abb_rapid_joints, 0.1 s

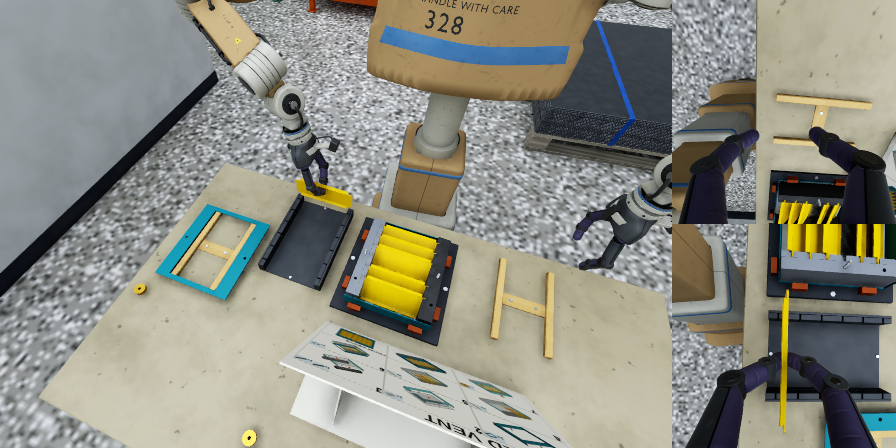R joints 78 63 -110 124 -47 -14 148, 285 -265 113, 9 33 -94, 99 -13 5, 0, tips 0 -5 145, 0 7 146. L joints 88 51 -106 110 -70 -5 -31, 342 308 143, 0 -8 -100, 100 1 0, 55, tips 0 36 146, 0 -36 147. Torso joints 669. Base. Camera 798 -99 740, -55 -14 -82, -24 97 -1
T_ROB_R: MoveAbsJ [77.6,63.4,-109.6,123.8,-46.9,-14.4,147.9], vmax, fine, tool0;
T_ROB_R: g_MoveTo 0.0;
T_ROB_R: Set_thumb [0.0,-4.6,144.8];
T_ROB_R: Set_index [0.0,6.8,146.0];
T_ROB_L: MoveAbsJ [87.8,50.9,-105.8,110.3,-69.5,-5.2,-31.3], vmax, fine, tool0;
T_ROB_L: g_MoveTo 55.5;
T_ROB_L: Set_thumb [0.0,36.1,145.8];
T_ROB_L: Set_index [0.0,-35.9,146.9];
Set_torso [669.3];
Set_base [0.0,0.0,0.0];

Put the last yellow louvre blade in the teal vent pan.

T_ROB_R: MoveAbsJ [75.6,55.5,-108.0,126.9,-44.7,-30.6,151.9], vmax, fine, tool0;
T_ROB_R: Set_thumb [0.0,23.4,125.1];
T_ROB_R: Set_index [0.0,-34.3,114.0];
T_ROB_L: MoveAbsJ [87.7,50.8,-105.8,110.2,-69.5,-5.1,-31.4], vmax, fine, tool0;
T_ROB_L: Set_thumb [0.0,36.6,146.2];
T_ROB_L: Set_index [0.0,-35.7,146.9];
Set_base [0.0,0.1,0.0];
